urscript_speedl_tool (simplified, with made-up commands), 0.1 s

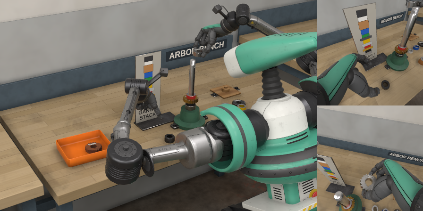R 171 684 1744, -44 87 -22, -45 0 89, 31, tips 15 14 124, 15 75 125, 7 45 63, -10 42 56, -22 42 51. L 6 823 1512, 46 87 19, 37 1 -93, 68, tips 15 -5 124, 24 -88 125, 6 -89 125, -10 -40 66, -22 -39 60. Base. Camera 957, 1 47 88, 100 -2 0

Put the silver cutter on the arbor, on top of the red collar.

right: speedl(in_tool([0.148, -0.111, -0.012, 0.06, -0.01, -0.09]), a=5)
right: rq_move(213)
right: set_thumb([0.000, 0.000, 0.000])
right: set_index([0.000, 0.000, 0.000])
right: set_middle([0.000, 0.000, 0.000])
right: set_ring([0.000, 0.000, 0.000])
right: set_little([0.000, 0.000, 0.000])
left: speedl(in_tool([0.000, 0.000, 0.000, 0.00, 0.00, 0.00]), a=5)
left: rq_move(74)
left: set_thumb([0.000, 0.000, 0.000])
left: set_index([0.000, 0.000, 0.000])
left: set_middle([0.000, 0.000, 0.000])
left: set_ring([0.000, 0.000, 0.000])
left: set_little([0.000, 0.000, 0.000])
set_base([0.000, 0.000, 0.00])
